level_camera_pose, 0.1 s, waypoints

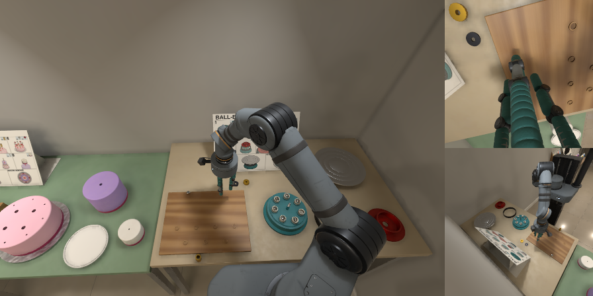R 8 775 488, 0 100 0, 52 0 -85, 40. Base. Camera 876, 0 73 68, 100 0 0
R502694372500600500552500415040 B500500500

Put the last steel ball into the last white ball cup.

R484695375499600500552501415040
